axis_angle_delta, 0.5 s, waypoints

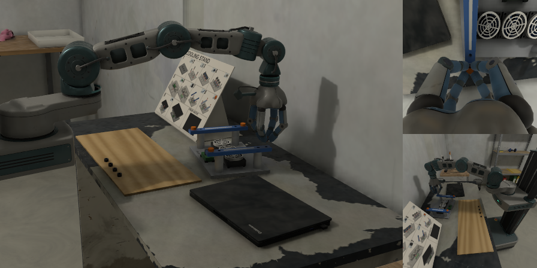R 721 -194 117, 0 0 -100, 89 46 0, 13, tips 0 -16 156, 16 0 157, 0 16 157, -16 0 157. Base. Camera -290 -1392 641, 51 80 -32, 84 -54 1

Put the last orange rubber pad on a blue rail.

position: 0.1 0.1 -1.4; rotation: -0.26 -0.97 0.00 0.5; gripper: 0.1; thumb: 0.0 0.8 -0.4; index: -1.4 0.0 -0.7; middle: 0.0 -1.4 -0.7; ring: 1.4 0.0 -0.7
base: 0.0 0.0 0.0
